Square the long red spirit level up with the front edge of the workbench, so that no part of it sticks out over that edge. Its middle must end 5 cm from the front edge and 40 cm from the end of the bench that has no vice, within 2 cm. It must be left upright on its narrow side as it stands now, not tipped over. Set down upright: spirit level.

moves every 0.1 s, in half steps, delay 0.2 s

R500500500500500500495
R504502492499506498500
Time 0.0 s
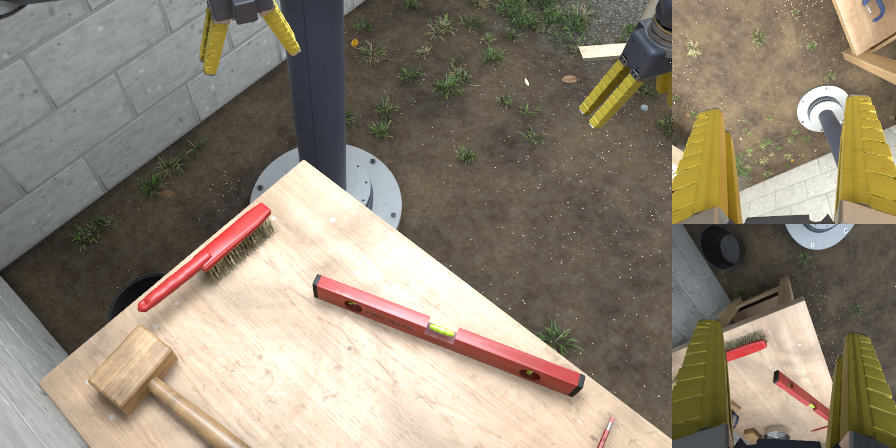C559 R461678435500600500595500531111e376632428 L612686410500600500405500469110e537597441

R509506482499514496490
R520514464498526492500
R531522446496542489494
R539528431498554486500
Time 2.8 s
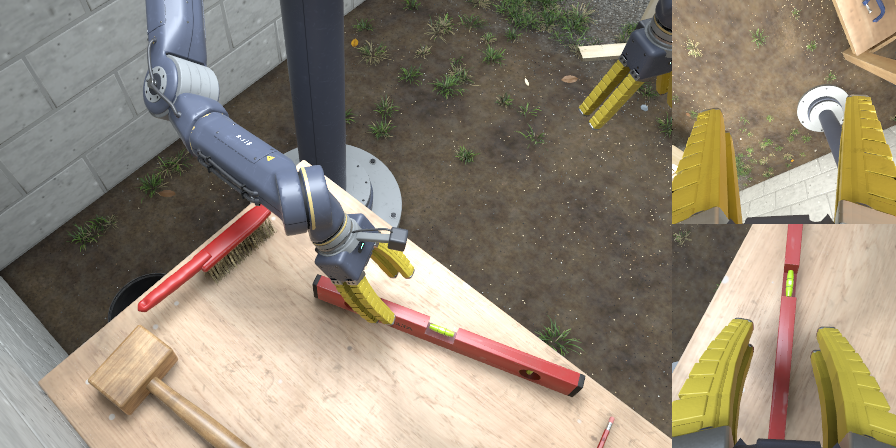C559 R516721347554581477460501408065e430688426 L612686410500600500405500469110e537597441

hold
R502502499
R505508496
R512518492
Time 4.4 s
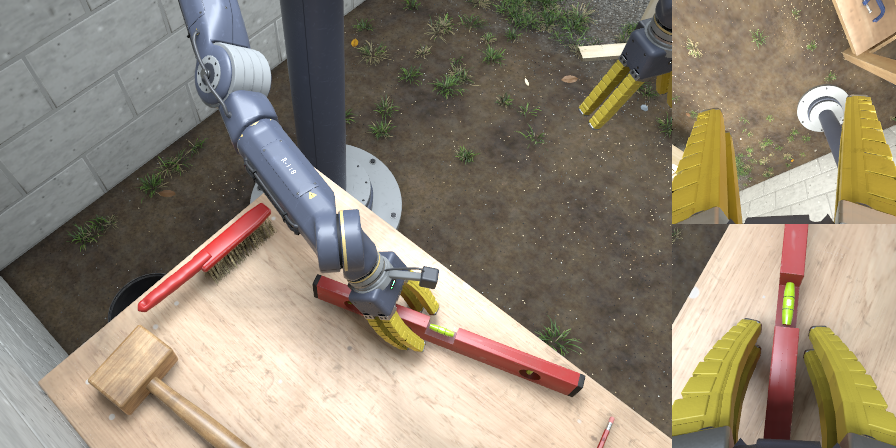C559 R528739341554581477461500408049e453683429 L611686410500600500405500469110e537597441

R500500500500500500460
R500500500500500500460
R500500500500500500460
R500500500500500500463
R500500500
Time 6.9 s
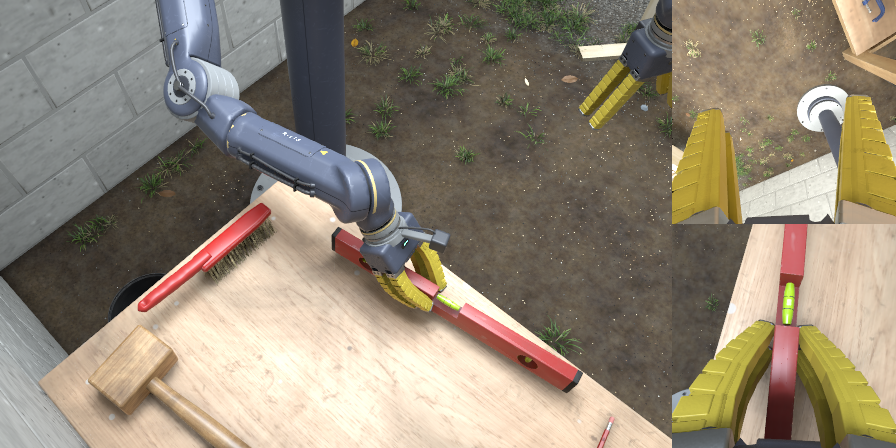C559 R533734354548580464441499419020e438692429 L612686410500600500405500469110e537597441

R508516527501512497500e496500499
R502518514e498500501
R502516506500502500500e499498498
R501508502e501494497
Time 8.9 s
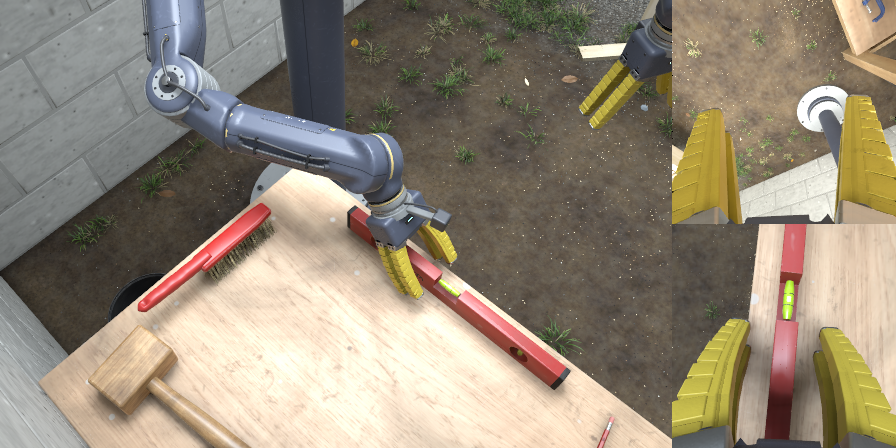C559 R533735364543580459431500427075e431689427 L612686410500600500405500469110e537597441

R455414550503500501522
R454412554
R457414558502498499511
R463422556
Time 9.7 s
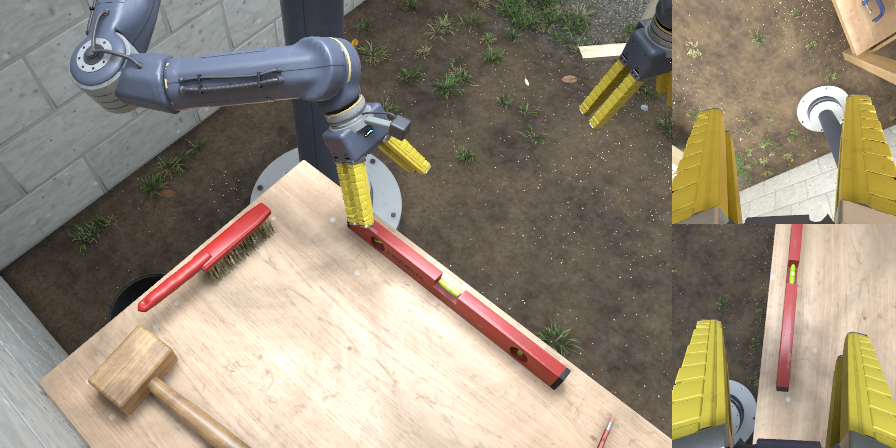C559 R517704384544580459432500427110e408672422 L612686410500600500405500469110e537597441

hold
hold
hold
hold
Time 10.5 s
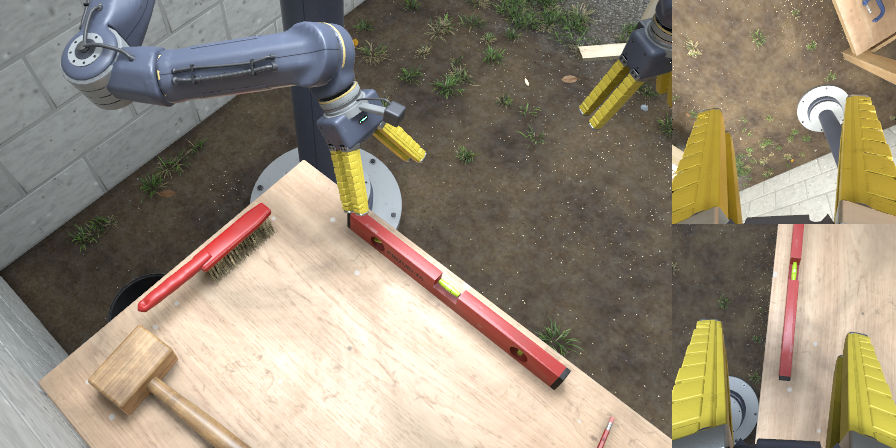C559 R516701386544580460432501427110e406669421 L611686410500600500405500469110e537597441

hold
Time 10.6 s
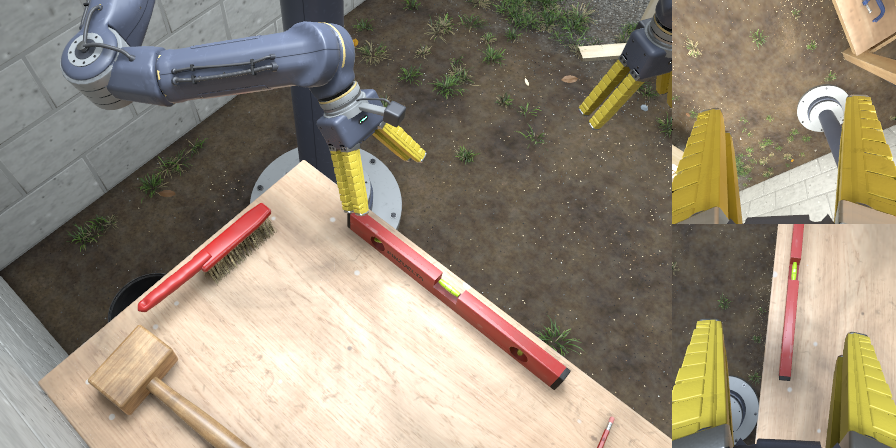C559 R516701386544580460432501427110e406669421 L611686410500600500405500469110e537597441

hold
hold
hold
hold
hold
hold
hold
hold
hold
hold
hold
R500498500
done
